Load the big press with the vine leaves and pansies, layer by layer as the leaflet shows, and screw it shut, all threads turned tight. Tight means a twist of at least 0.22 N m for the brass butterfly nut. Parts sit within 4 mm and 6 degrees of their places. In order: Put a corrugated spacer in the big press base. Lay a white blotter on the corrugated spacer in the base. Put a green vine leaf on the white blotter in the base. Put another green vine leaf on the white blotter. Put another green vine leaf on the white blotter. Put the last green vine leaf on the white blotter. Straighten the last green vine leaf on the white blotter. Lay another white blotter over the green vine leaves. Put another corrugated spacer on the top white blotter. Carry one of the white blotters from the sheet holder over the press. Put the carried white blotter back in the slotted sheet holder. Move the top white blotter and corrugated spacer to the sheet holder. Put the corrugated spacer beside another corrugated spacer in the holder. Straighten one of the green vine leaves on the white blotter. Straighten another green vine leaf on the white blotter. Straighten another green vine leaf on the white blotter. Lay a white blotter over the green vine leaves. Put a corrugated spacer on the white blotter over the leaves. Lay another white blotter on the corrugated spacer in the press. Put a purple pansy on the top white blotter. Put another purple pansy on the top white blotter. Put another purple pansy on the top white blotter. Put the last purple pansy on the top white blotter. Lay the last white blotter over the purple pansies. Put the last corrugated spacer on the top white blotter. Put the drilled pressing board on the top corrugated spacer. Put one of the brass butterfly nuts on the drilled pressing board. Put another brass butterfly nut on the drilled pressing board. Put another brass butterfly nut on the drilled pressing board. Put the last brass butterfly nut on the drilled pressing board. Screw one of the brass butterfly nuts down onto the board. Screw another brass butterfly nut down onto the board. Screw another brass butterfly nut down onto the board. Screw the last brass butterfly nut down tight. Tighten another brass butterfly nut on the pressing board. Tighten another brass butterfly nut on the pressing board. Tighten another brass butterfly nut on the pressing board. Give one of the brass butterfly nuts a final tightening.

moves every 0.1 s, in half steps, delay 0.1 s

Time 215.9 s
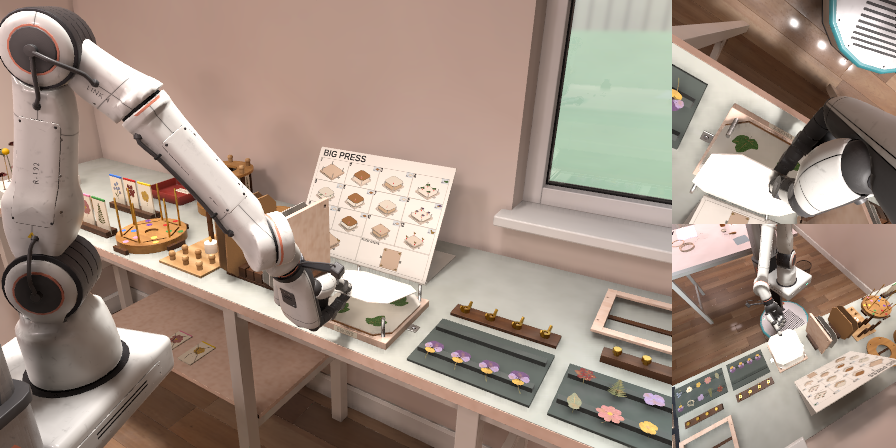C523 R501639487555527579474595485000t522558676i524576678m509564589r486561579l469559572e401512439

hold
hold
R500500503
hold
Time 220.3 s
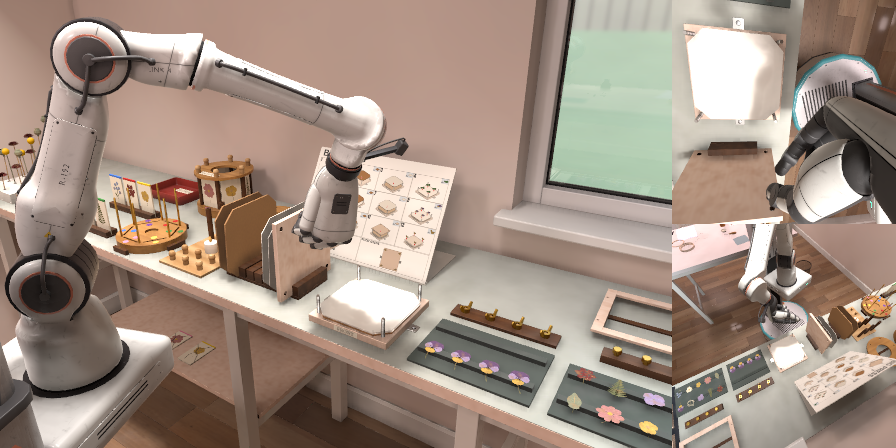C523 R487608505458548577502585448002t522549676i522584678m509562604r486558592l470556582e413516447

R427458618464448482500l501499501
R420474613465454475500
R414488608468460469500
R412498602470466465500
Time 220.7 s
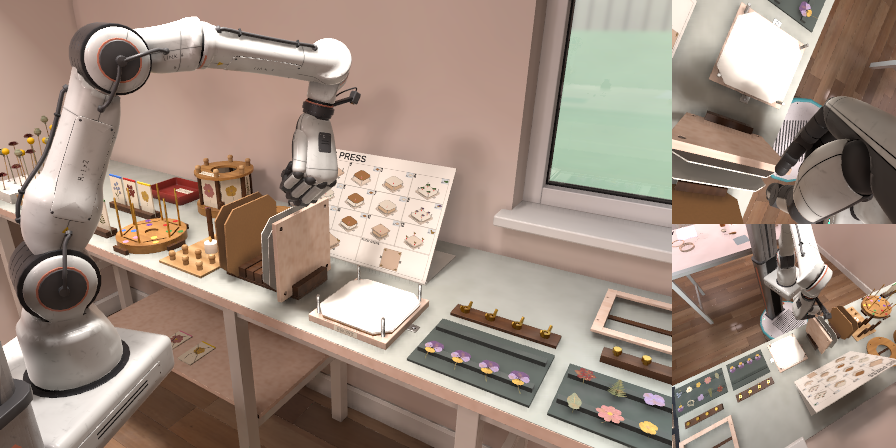C523 R470598530442574533541562433002t522549676i522584678m509562605r486557594l470555584e411518461

R408506600474472458500
R406510599479476454500
R404508596486478450500
R408510589492484450500
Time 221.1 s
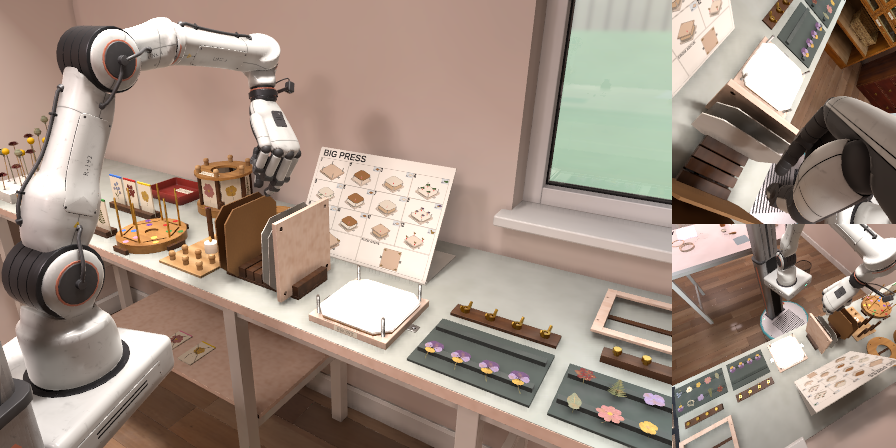C523 R452600550464593505570530435002t522549676i522584678m509562605r486557594l470555584e401519473

R423510573497488456500
R443506553502492468500
R465504533503496480500
R488502511504498493500
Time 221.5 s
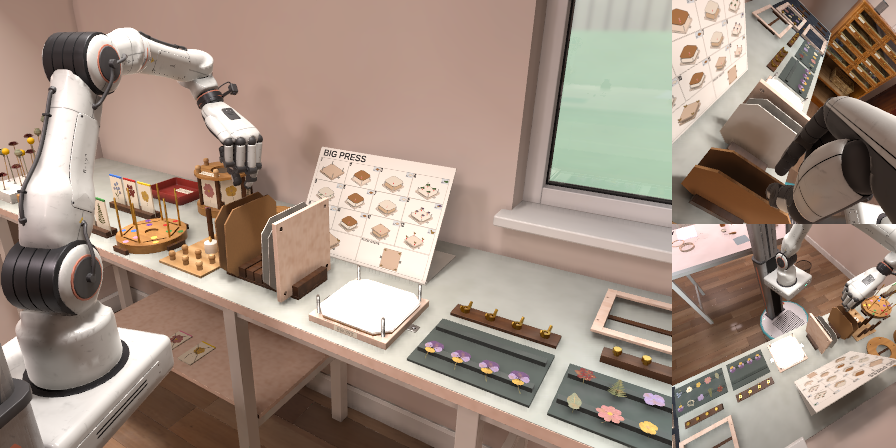C523 R437602567497600498582502442002t522549676i522584678m509562605r486557594l470555584e391522481

hold
R502498496501500501500
hold
hold
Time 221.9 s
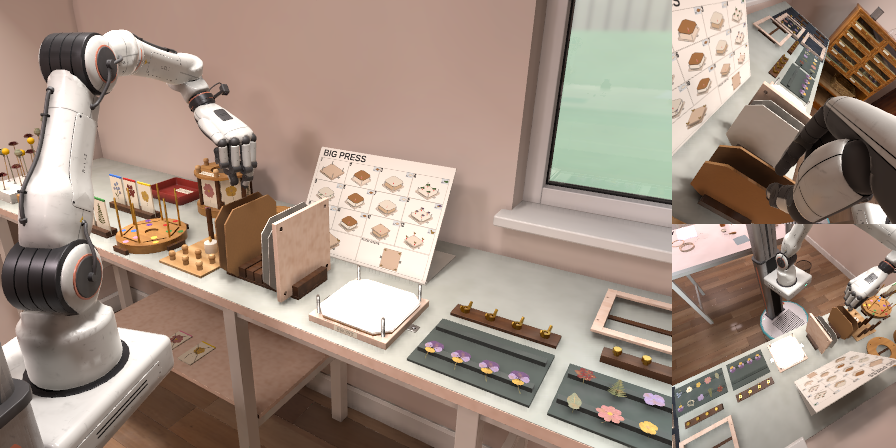C523 R435602569500600500582500443002t522549676i522584678m509562605r486557594l470555584e390522482

hold
hold
R503498494
hold
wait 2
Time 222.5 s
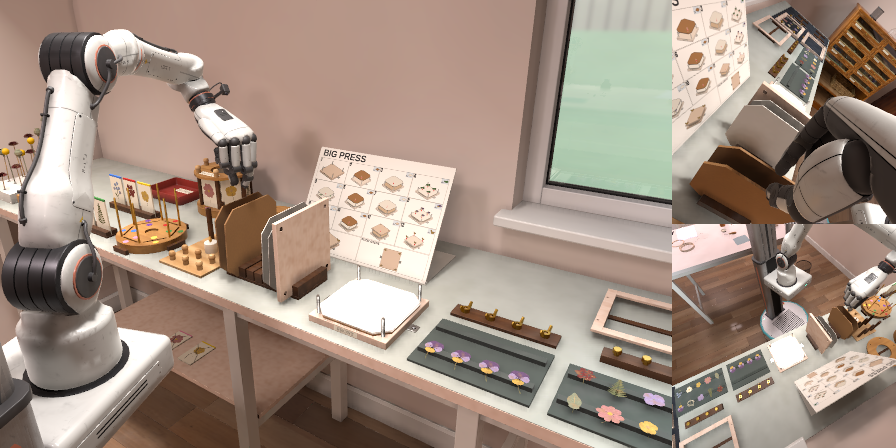C523 R435602568500600500582500443002t522549676i522584678m509562605r486557594l470555584e390522481

R500518497500502500500
R499538496500504500500
R497546497
R499542499
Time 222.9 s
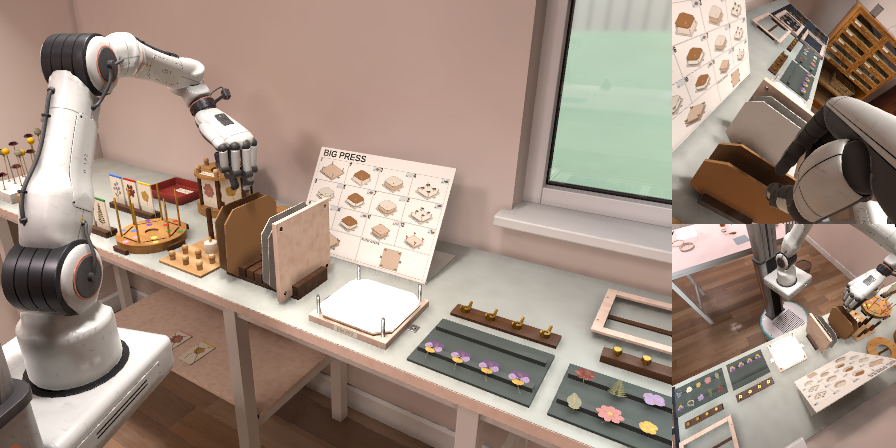C523 R435607568500600500581500442002t522549676i522584678m509562605r486557594l470555584e390522482

R500538497
R500534497
R500518497
hold
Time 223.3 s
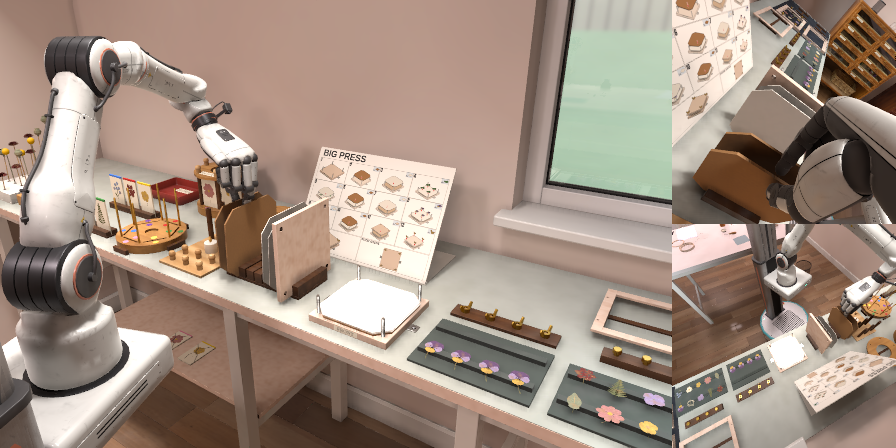C523 R435615568500600500581500441002t522549676i522584678m509562605r486557594l470555584e390524484

hold
hold
Rt500503501i500497501
hold
Rt500504500i501495500
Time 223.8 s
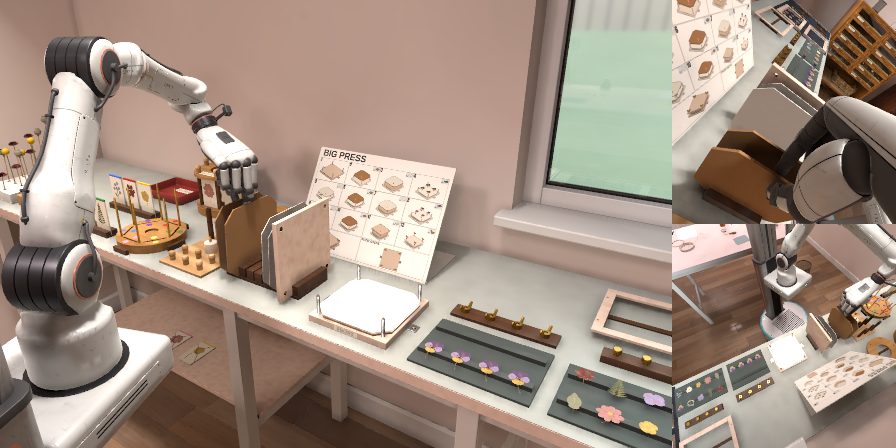C523 R435616568500600500581500442001t522550677i522582679m509562605r486557594l470555584e390524484

Rt500506500i501493500
Rt500506500i501494500
Ri501495500
R503488497t500503499i501494498
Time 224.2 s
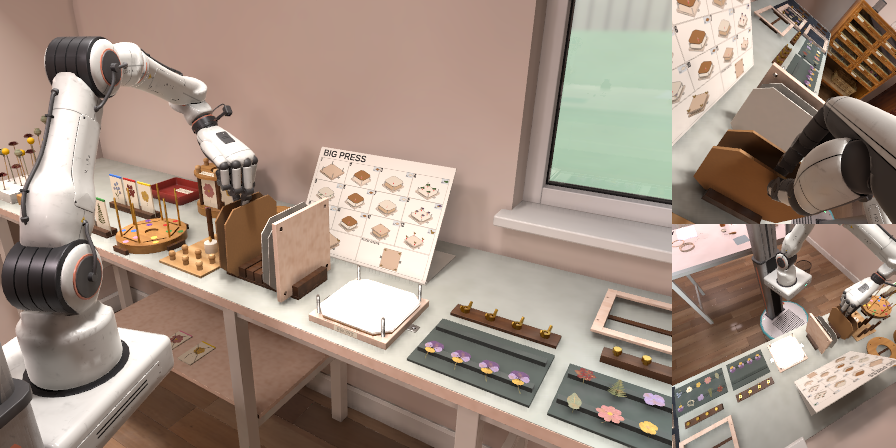C523 R435616568500600500581500441000t522555677i523577679m509562605r486557594l470555584e390524484

R504470496500498500500t500507497i501490496m500500497r500500497l500501498
R506446495t501513495i502487495m500500495r500500496l501500496
R503430494500498500500t501517494i501491496r500500496l501501496
R503412497t501516495m500500495r500500496l501501496
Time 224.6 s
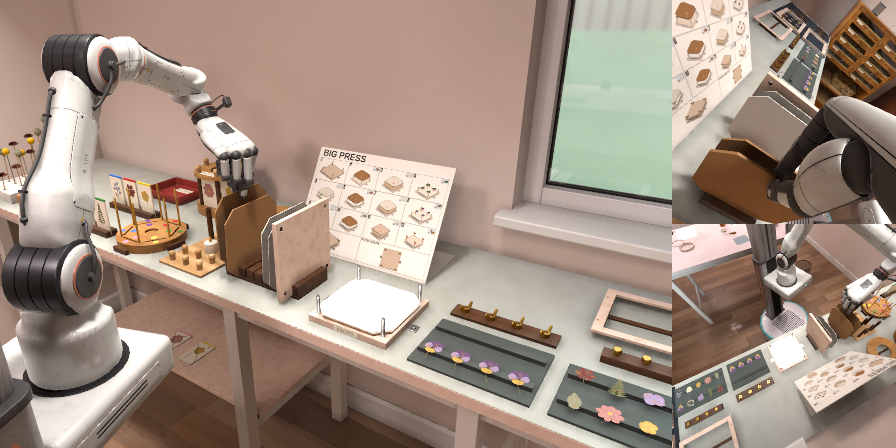C523 R436608568500600500582500442000t521552678i524572678m509562601r486557591l470555582e390522482

R501392499t502516495i501493497m500500496r500500496l501501496
R501374499m500500496r500500496
R500368497m500500496r500501496l500501497
R503368497501500501500m500500496r499501496l500501497
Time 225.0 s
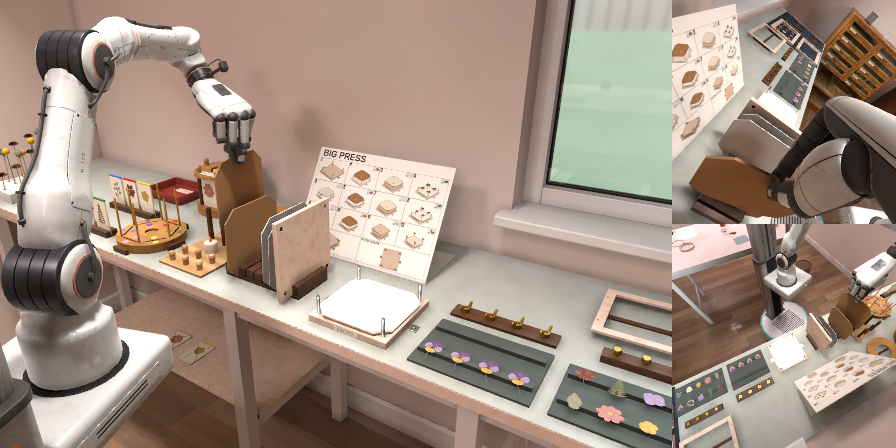C523 R436584567500600500582500443000t521552677i524572678m509562596r487557586l471557577e390521479

R507368493501502501500m500500496r499501496l500501497
R534402469508510503500m500500496r499501496l500501497
R570456431520522506500
R599498404528530507500i501493497m500501497r500502498l499501498
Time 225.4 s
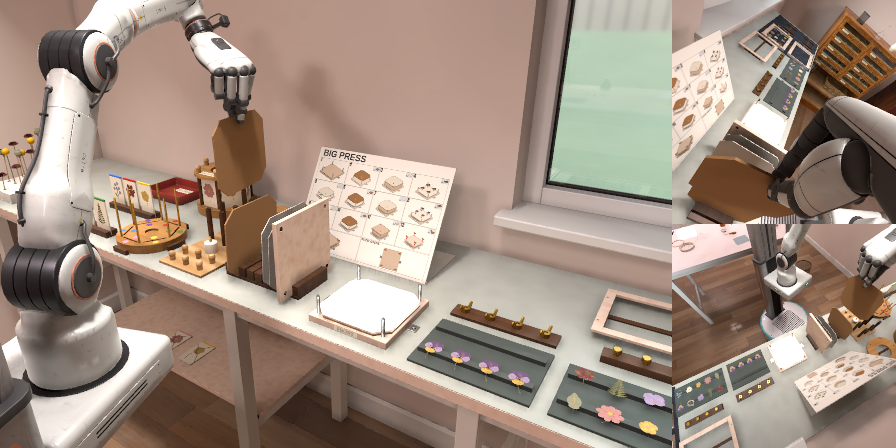C523 R439562565499600503580503440000t521552677i524572678m509562592r486558582l470558574e391521479

R607514394532532508500
R604520397532534508500
R602522399532534505500i501494497m500501500r499502499
R604522397531534504500
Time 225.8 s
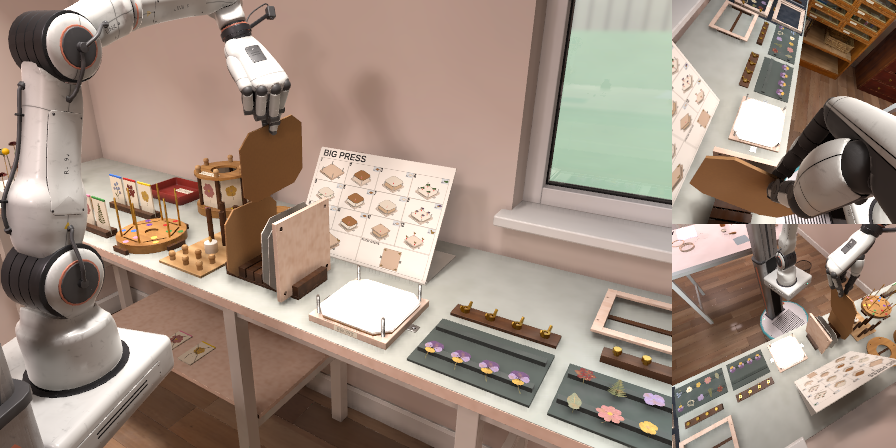C523 R464564543496595530561526425000t521552677i524572678m509563589r486560580l468559572e393513458

R602522399530534505500
R604522400530534505500t503516494
R605524399530534505500
R598530400532538505500
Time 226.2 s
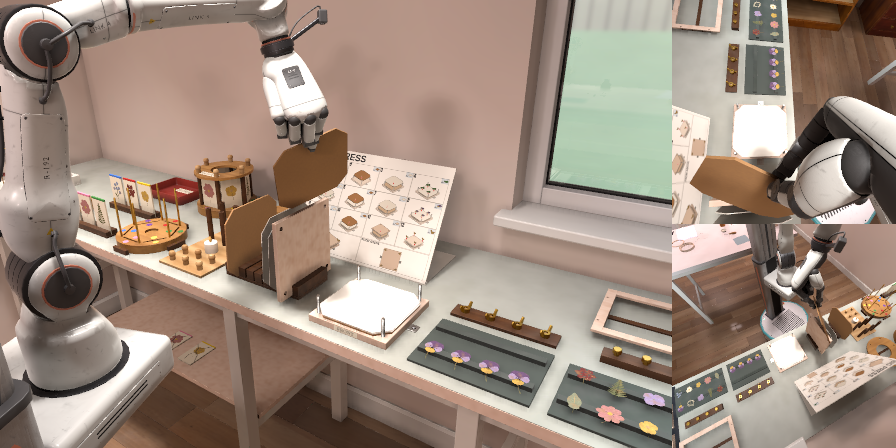C523 R487569523501585552540547422000t521552677i524572678m509564589r485561579l468559572e392511446

R591544398537542507500
R568564403541546508500
R538586415545550510500
R505604429546552509500
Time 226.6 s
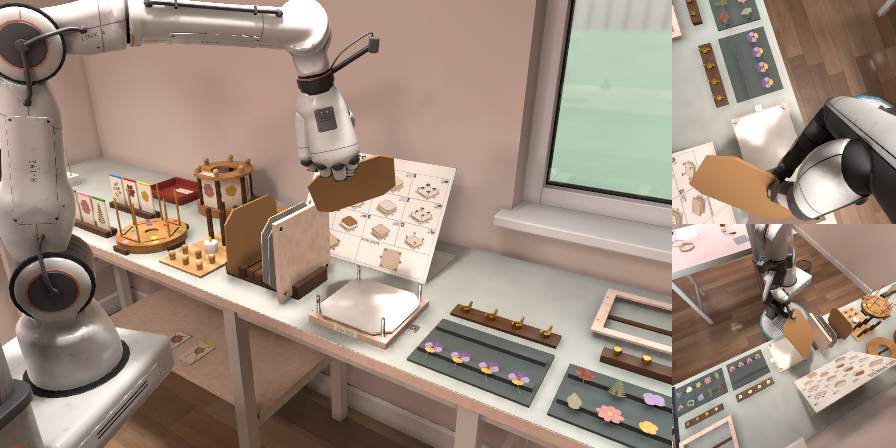C523 R505579504514567573512572431000t521552677i524572678m509564589r485561579l468559572e391510441

R482616443546552509500
R472616452545550510500
R470614459542546510500
R474608467535540508500
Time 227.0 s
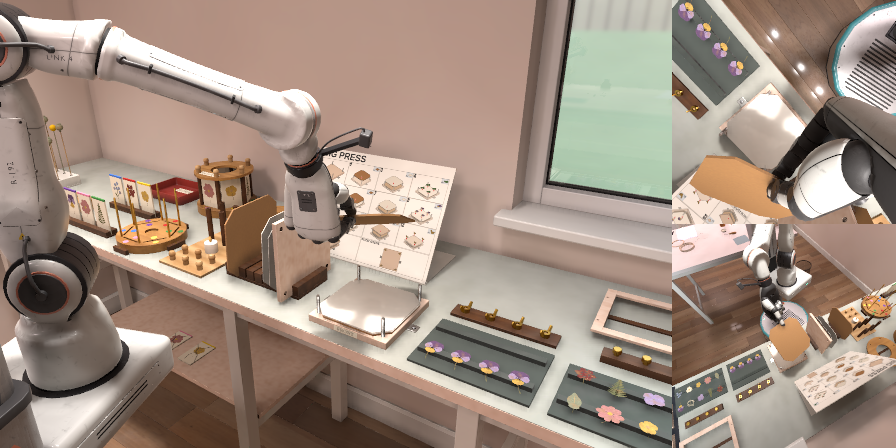C523 R504602493539541582485591462000t521552677i524572678m509564589r485561579l468559572e383510437

R478612471528532509500
R484612480520522506500t504517495i501495498
R492610488508512503500
R496596496
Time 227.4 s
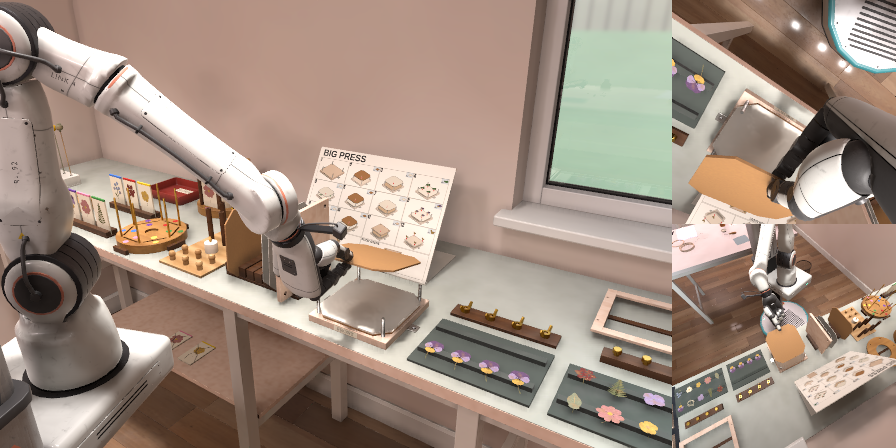C523 R501625487555527579475596485000t522552677i524572678m509564589r485561579l468559572e388510438

R497570500
R497544503
R497518503
hold
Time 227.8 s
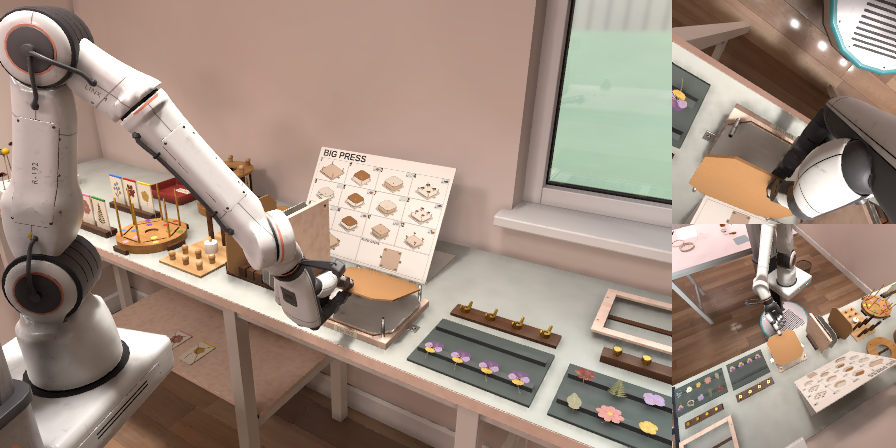C523 R501638487555527579475595485000t522552677i524572678m509564589r485561579l468559572e400511439

R497500500
hold
R500500500
hold
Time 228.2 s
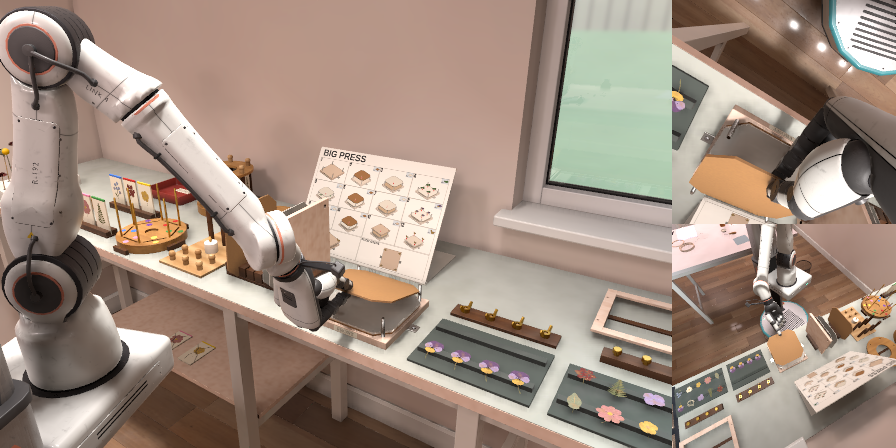C523 R501638487555528579474595484000t522552677i524572678m509564589r485561579l468559572e400511439

hold
R498498504
hold
hold
hold
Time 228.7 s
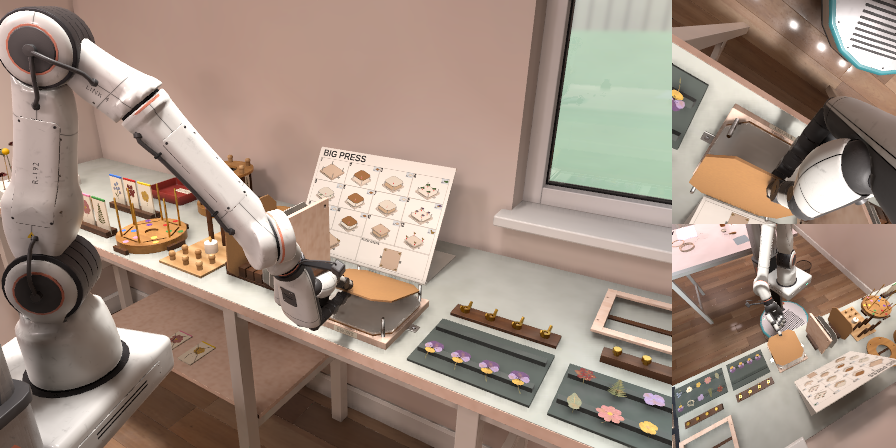C523 R501638487555528579474595484000t522552677i524572678m509564589r485561579l468559572e400511439

R504516510
R508530517500498500500
R507534516
R504528507
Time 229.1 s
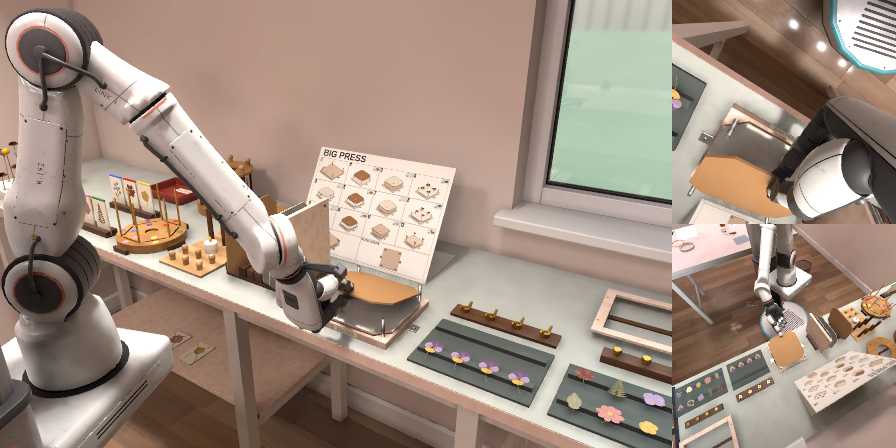C523 R501641489555528579474595484000t522552677i524572678m509564589r485561579l468559572e404512440

R499528499
R496528496
R495528494
R495526494
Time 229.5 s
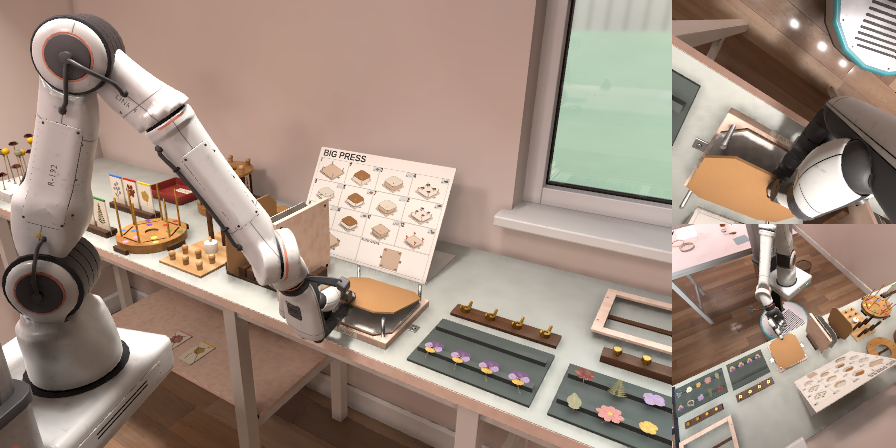C523 R502647490554528579474595484000t522552677i524572678m509564589r485561579l468559572e411514440

R496516496
hold
hold
hold
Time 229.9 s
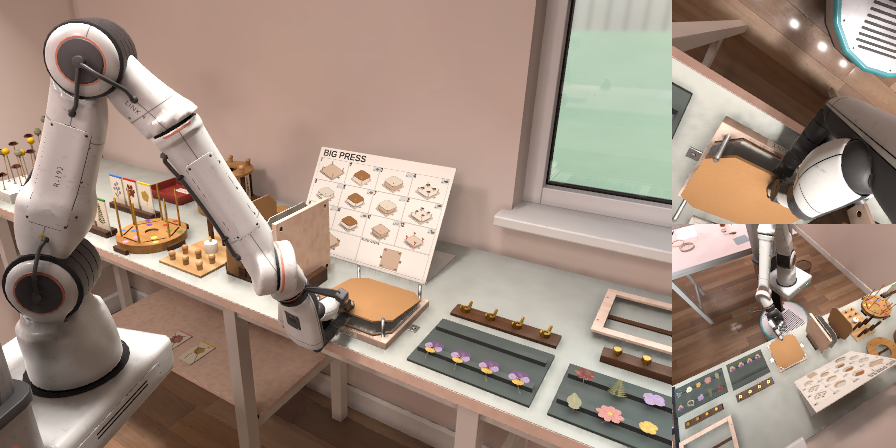C523 R501652489554528579474595484000t522552677i524572678m509564589r485561579l468559572e414515440

hold
hold
R497500500
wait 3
R497500497t502509497i500497499
R495500494t499500500i500501500
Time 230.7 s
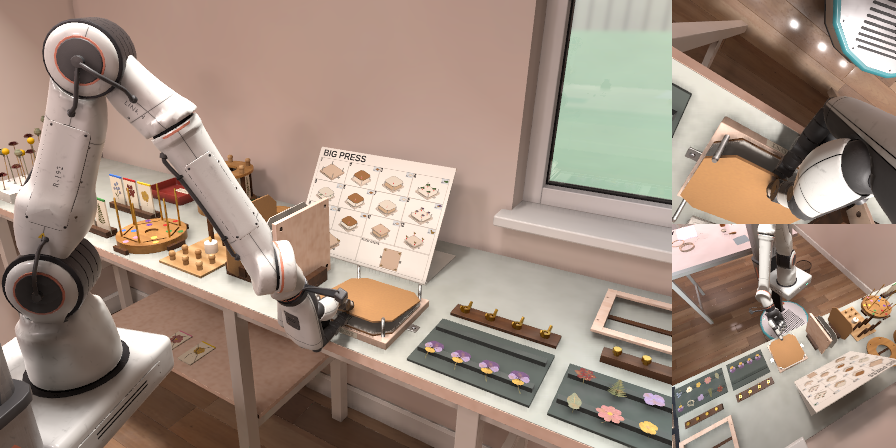C523 R501652489554528579474595484000t522552677i524572678m509564589r485561579l468559572e414515440

R489498488t500499500
R485498481499498499500t500499500i500502501
R481496477t501500499i500504501
R482492478500494500500t501500499i499506502
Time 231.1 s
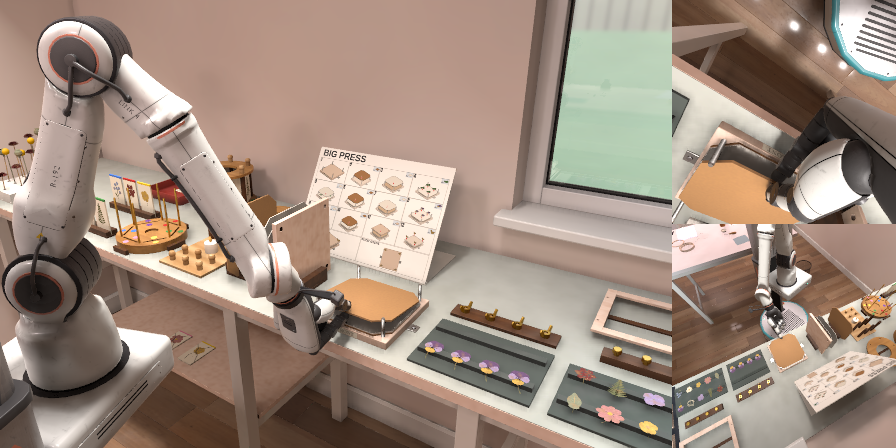C523 R499652487554528580475595483000t521548678i524570678m509564589r485561579l468559572e412515439

R491476487500482500500t501494499i497520502m500498506r500498505l501498505
R497462497500470500500t500495500i498515501m500497510l501498504
R501446504499458499500t500499500i499508499m500496508r500498510l501498508
R504434510499450499500t500503500m500497506r500498507l501499505
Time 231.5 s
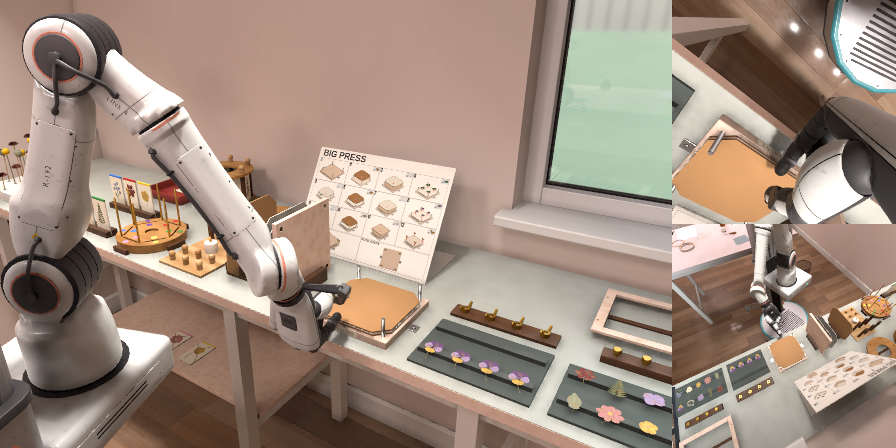C523 R496647484544528586477595480007t522545676i522584680m509562595r485559583l469557575e409514437

R505422514496442501500t500504500m500499504r500500505
R504414521491436503500r500500503l501500502
R499408534484430501500m500501503r500500503l501500502
R493404551479424501500i500499500l501500502
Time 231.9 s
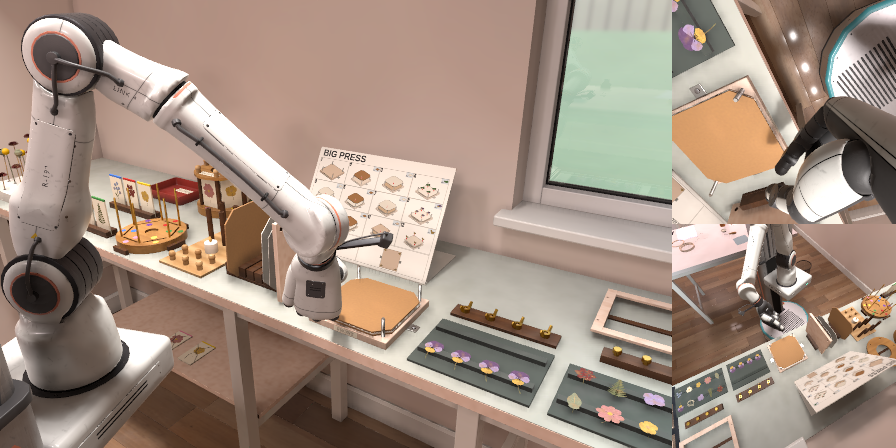C523 R495629488500534594489593466002t522549677i523585678m509560602r486558591l469556581e409514437

R484402573470422498500m500501502r500499502l500500502
R476406588462424495500m500501502l500500502
R468412601458432487500m500501502
R463424604457438480500l501499501
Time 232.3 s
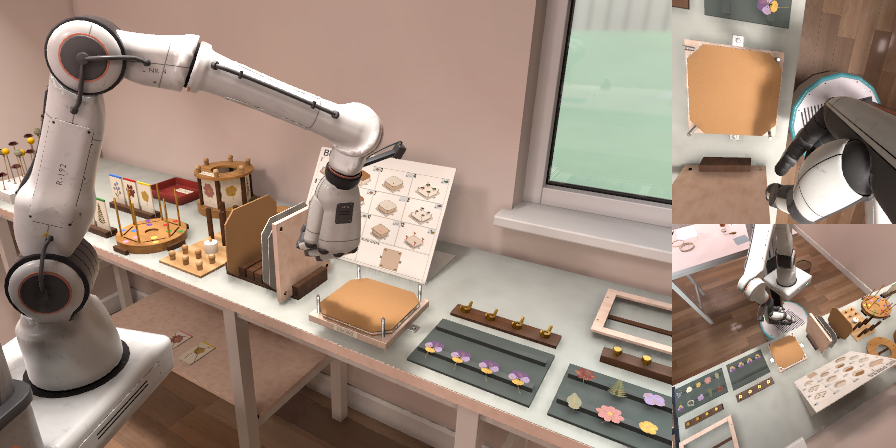C523 R488610502455557569516581443002t522549677i523584678m509561605r486557594l469556584e412515444

R457436606457446475500
R451450606459454468500
R446466606463460461500
R441484604467468457500
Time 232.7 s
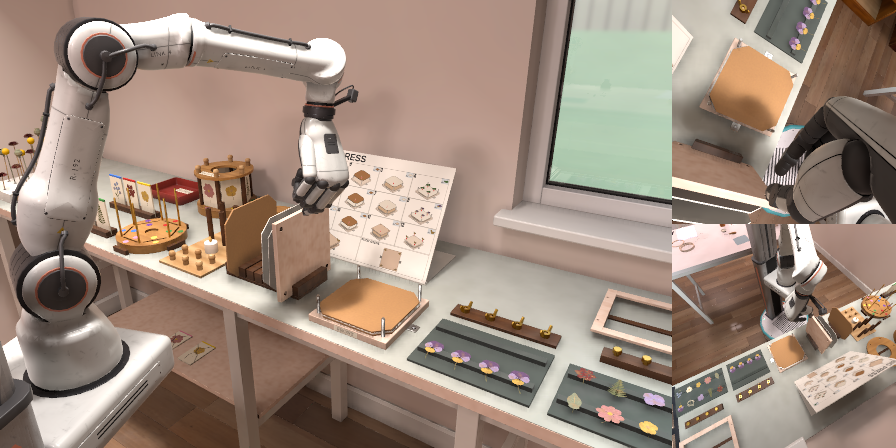C523 R479599522453584527554552434003t522549677i523584678m509561605r486557594l470555584e408516456

R442498601472474452500
R445510590479480451500
R448514579486482453500
R459512558494488462500
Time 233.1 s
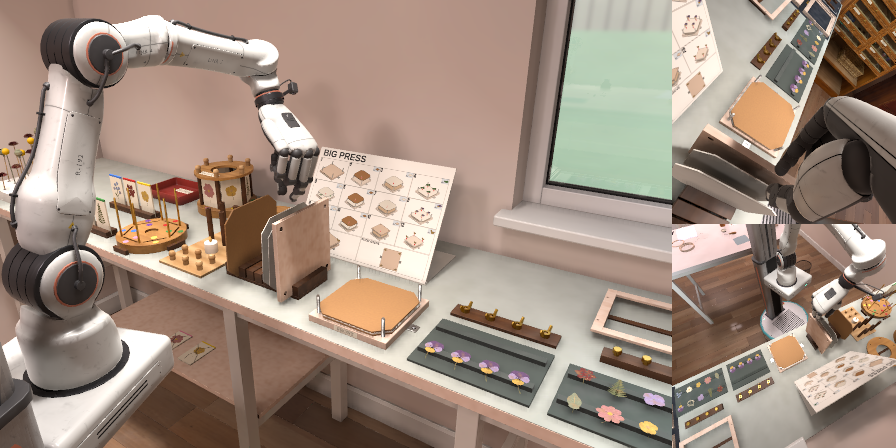C523 R468600541483599502578515439002t522549677i523584678m509562605r486557594l470555584e400516465

R473508539498492474500
R487504518499496487500
hold
hold
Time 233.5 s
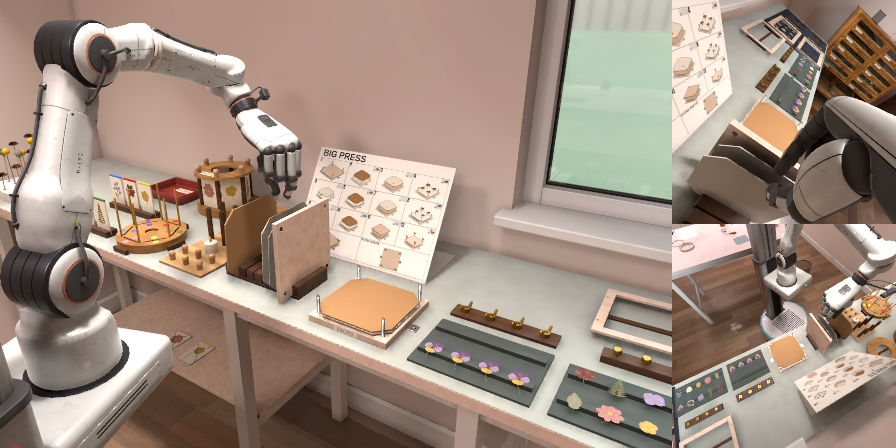C523 R464602548500600499582499443002t522549677i523584678m509562605r486557594l470555584e396517469

hold
hold
hold
R502498496
hold
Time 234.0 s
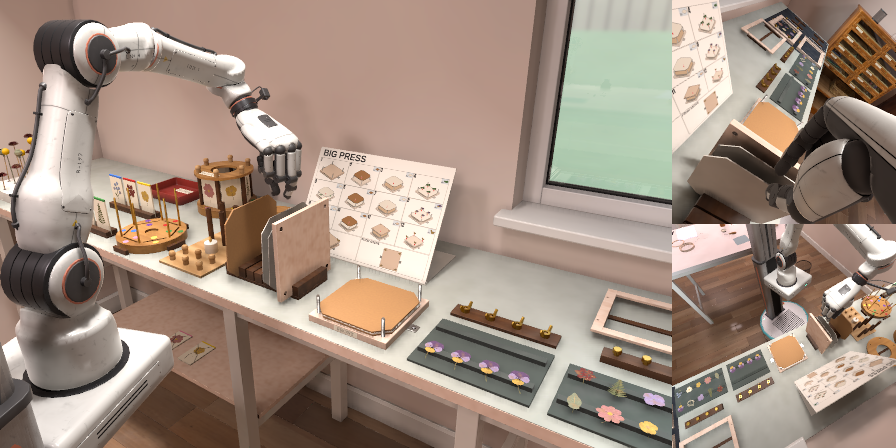C523 R464602548500600499582500443002t522549677i523584678m509562605r486557594l470555584e396517469

hold
hold
R503520494500502500500
R504540493501504499500
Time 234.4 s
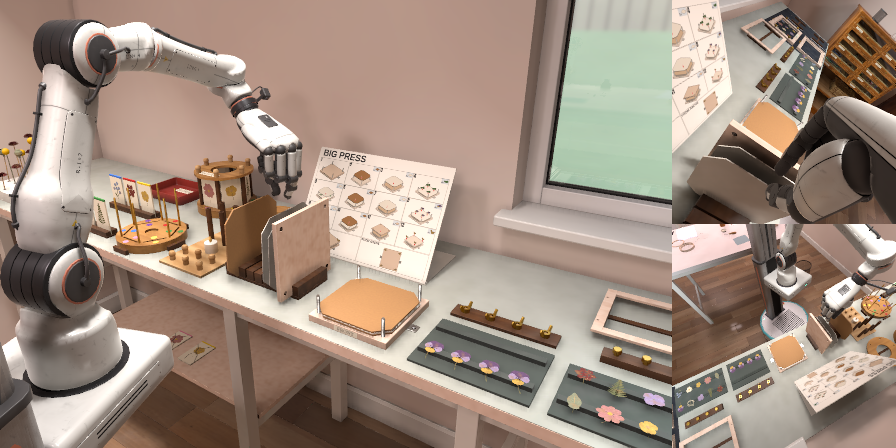C523 R464602548500600500582500443002t522549677i523584678m509562605r486557594l470555584e396516469

R506550495
R503544497500502500500
R500542497
R499536499
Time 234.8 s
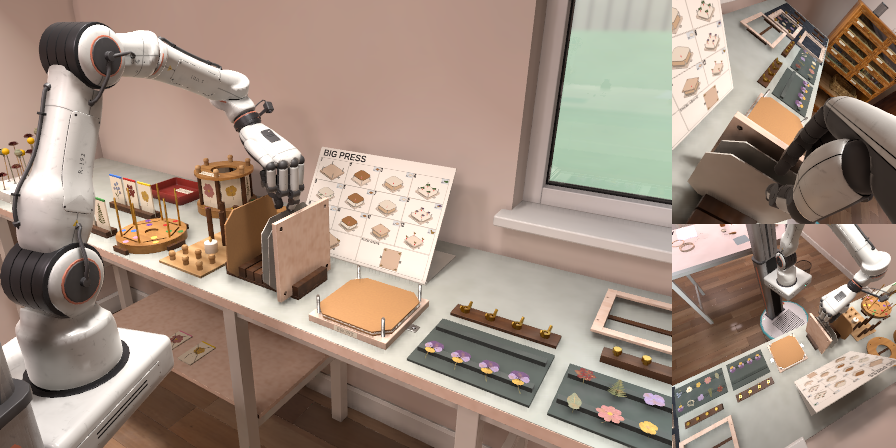C523 R466612547500600500581500441002t522549677i523584678m509562605r486557594l470555584e397518471

R499520499
Ri499504501
Ri499506501
Ri499507501
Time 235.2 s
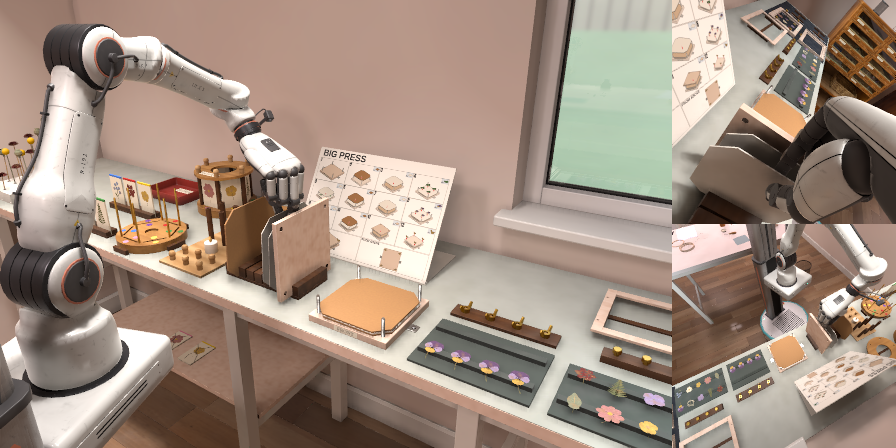C523 R465616548501600500581499441001t522549677i523580677m509562605r486557594l470555584e397518472

R500506494t499503500i499502501
Rt500505500i500499501
Rt500505500
Rt500505500i500497501
Rt499505500i500497501
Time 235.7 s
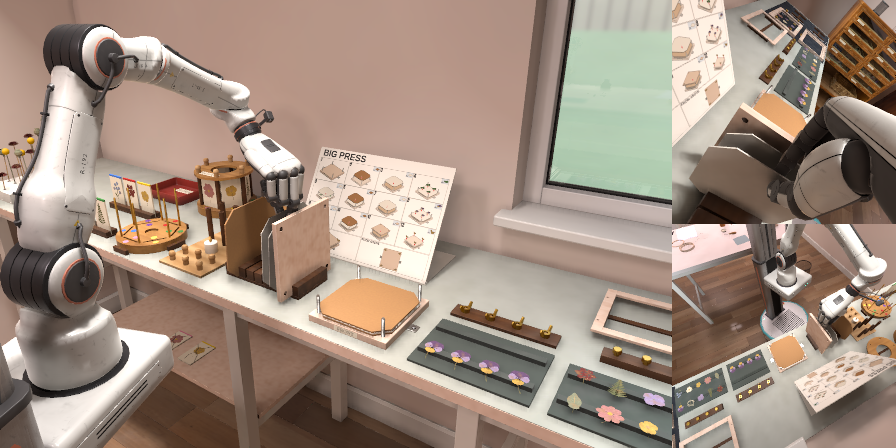C523 R465616547501600500581499441000t522554677i523577678m509562606r486557594l470555584e397518472

Rt499505500i500496501
Rt500501499i500498499
Rt501504498i501493497m500500498r500500499l500500499
Rt501510496i502490495m500499495r500500496l501501496
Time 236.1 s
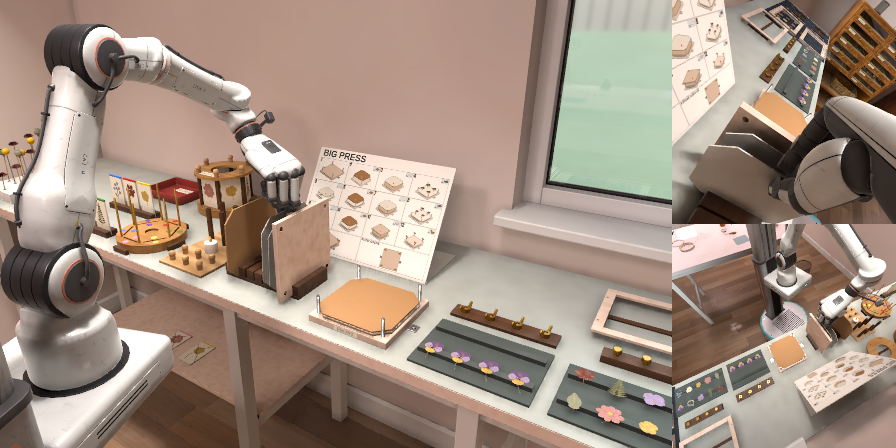C523 R465617547500600500581500441000t521555677i523574679m509562606r486557594l470555584e398518472

Rt502516495i502491496
R499494499m500500495r500500496l501501496
R499476499t501514496i502487496m500500495r500500496l501501496
R497456500500498500500t501512496i502485495r500501496
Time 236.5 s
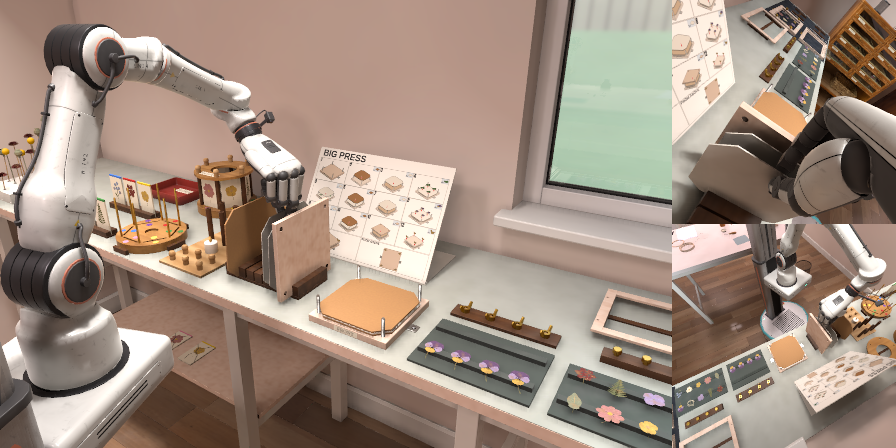C523 R465616547500600500581500441000t522558676i524576678m509561599r486557589l470556580e398518472

R497438500500496500500m500500496r500501496l500501497
R499424501m500500496r500501496l500501497
R500402500
R499386499m500500496r500501496l500501497
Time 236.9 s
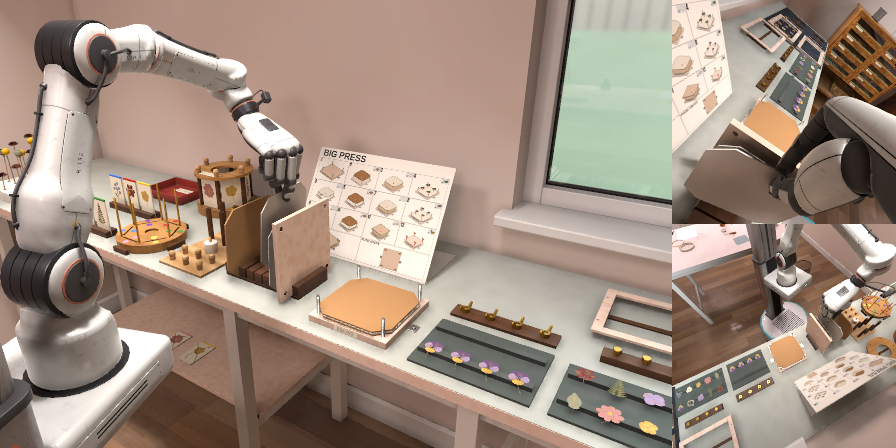C523 R465602548500600500582500443000t521557676i523575679m509561594r486557584l470558575e396517469

R500370497
R500370497501500501500m500501497r500502497l500501498
R504364496
R513378485506506503500m500502498r499502499
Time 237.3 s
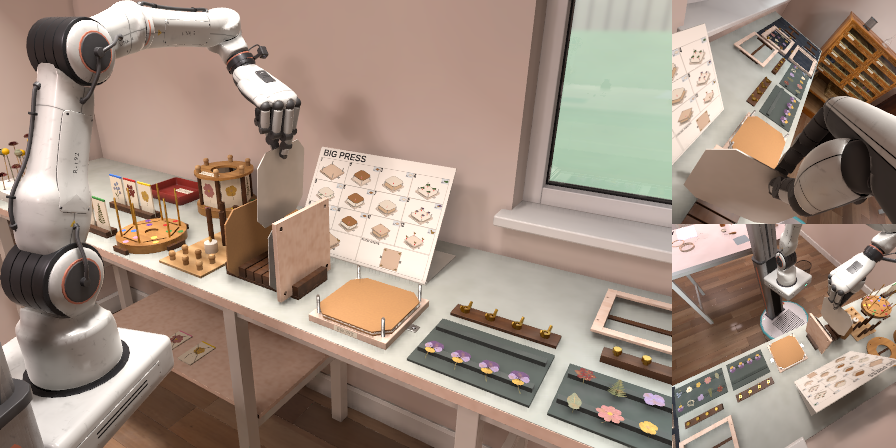C523 R465574548500600501582500442000t521557676i523575679m509562590r486559580l469559573e395515466

R544428450522524506500
R579482412539540510500
R597518390548550510500
R598530389549552511500
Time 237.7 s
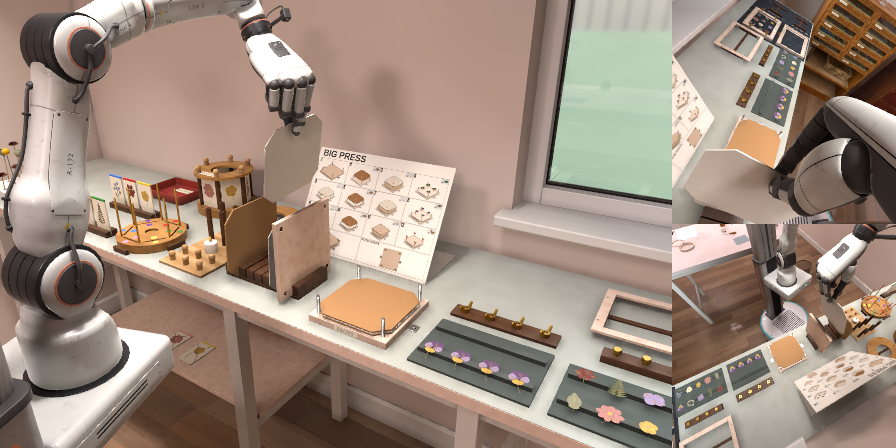C523 R477562536497598521568517429000t521557676i523575679m509563589r486560580l469559573e396514460

R597536390549552511500
R591538393548552510500
R580548395549554509500
R562560406549554509500
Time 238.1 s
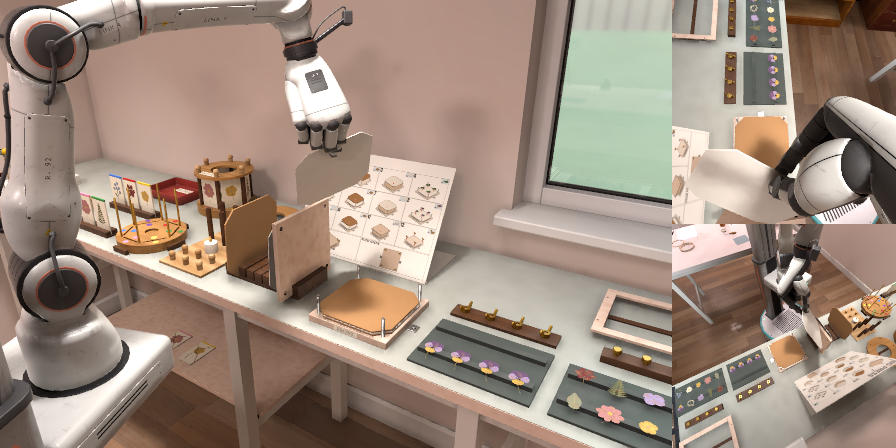C523 R498570515502583556535551422000t521557676i523575679m509563589r486560580l469559573e395511446

R537576416548554510500
R514592427548554510500
R491608437548554510500
R478616447546552511500
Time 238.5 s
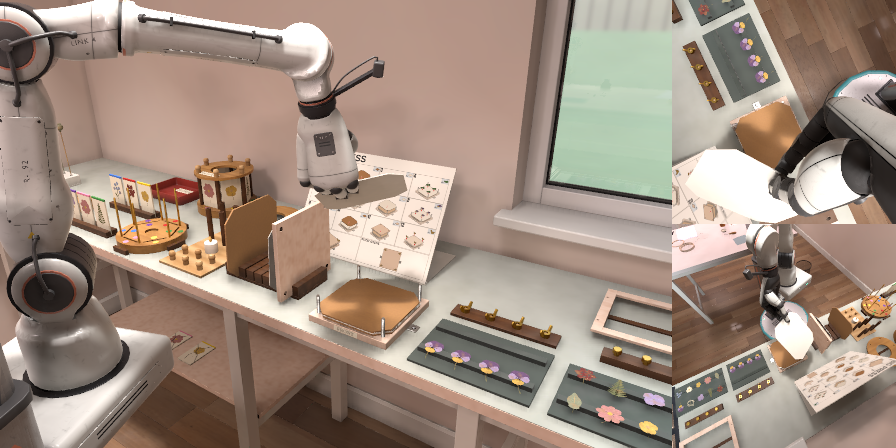C523 R506586500523558578502580440000t521557676i523575679m509563589r486560580l469559573e389510439

R472614455544548511500
R470614459539546510500
R474612467532538508500t503513496r500501499
R480614472527530508500
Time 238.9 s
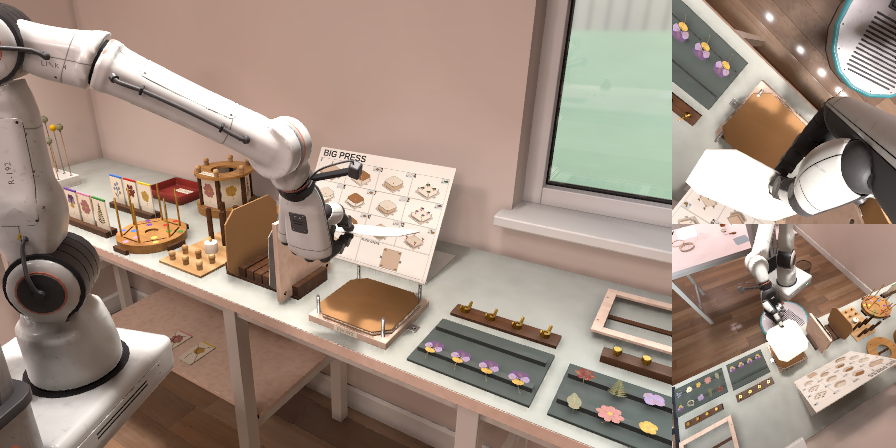C523 R502609491546534582480594472000t521557676i523575679m509564589r486560580l469559573e382510437

R488610481515520505500
R493606490506510503500
R496584496501504501500
R496560498
